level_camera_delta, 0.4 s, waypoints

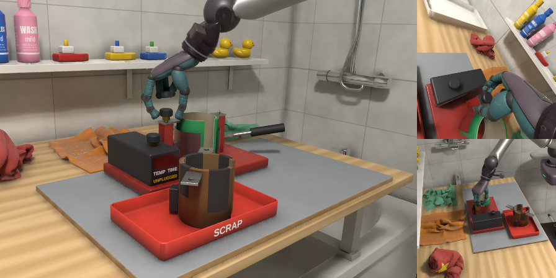R -83 171 825, 2 100 1, -98 2 19, 36, tips 15 21 124, 23 72 125, 7 73 125, -10 40 65, -21 39 59. Camera 324, 1 26 96, 100 -4 0

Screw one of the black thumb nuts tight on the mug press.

R498495504498399502501t499500500i500500500m499500500r500500501l501500500
